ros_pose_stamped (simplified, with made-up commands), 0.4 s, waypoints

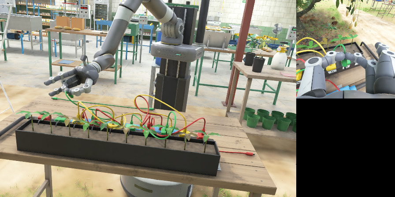R 843 -160 204, 93 -3 -38, -3 -100 1, 0, tips 0 -14 158, 30 95 176, 0 7 160, -30 95 176. Base. Camera 1640 534 572, -87 -36 -34, -41 91 9
pose: {position: {x: 0.8432, y: -0.1605, z: 0.2041}, orientation: {x: 0.830, y: -0.008, z: 0.558, w: 0.010}}
gripper: {position: 0.0000}
thumb: {thumb_x: 0.0000, thumb_y: -0.0141, thumb_z: 0.1580}
index: {index_x: 0.0303, index_y: 0.0953, index_z: 0.1764}
middle: {middle_x: 0.0000, middle_y: 0.0065, middle_z: 0.1603}
ring: {ring_x: -0.0303, ring_y: 0.0953, ring_z: 0.1763}
base: {forward: 0.0000, left: 0.0000, turn_left: 0.000}

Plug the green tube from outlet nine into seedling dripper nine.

pose: {position: {x: 0.8910, y: -0.1814, z: 0.1619}, orientation: {x: 0.798, y: -0.002, z: 0.602, w: 0.000}}
thumb: {thumb_x: 0.0000, thumb_y: -0.0059, thumb_z: 0.1534}
index: {index_x: 0.0303, index_y: 0.0959, index_z: 0.1758}
middle: {middle_x: 0.0000, middle_y: -0.0070, middle_z: 0.1518}
ring: {ring_x: -0.0303, ring_y: 0.0958, ring_z: 0.1757}
